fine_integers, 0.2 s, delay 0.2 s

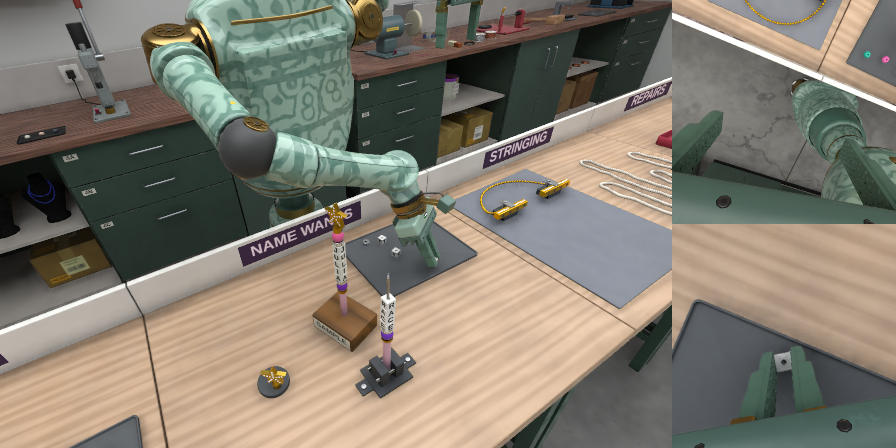R 507 33 32, 39 18 -91, 42 -91 0, 15. L 283 350 395, 0 0 -100, 0 -100 0, 110. Base. Camera 858 -472 564, -65 48 -59, 63 78 -7
50685,3302,3207,-29117,-6390,-6482,1464,28263,35038,39457,-31415,-27,-13,11000,0,0,0

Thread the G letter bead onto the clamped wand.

52628,374,9721,-28463,-7985,-6199,1075,28241,35021,39468,-31412,-27,-21,11000,-9,-15,-1
